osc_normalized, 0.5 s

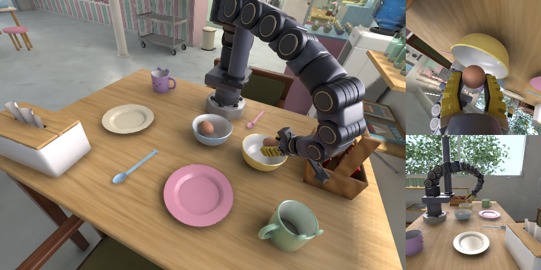R -219 247 100, 42 -60 -68, 52 77 -37, 38. Camera -172 687 450, 27 -71 -66, -90 -42 8

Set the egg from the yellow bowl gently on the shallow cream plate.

[-0.002, 0.049, 0.050, 0.012, 0.050, -0.024, 0.24]
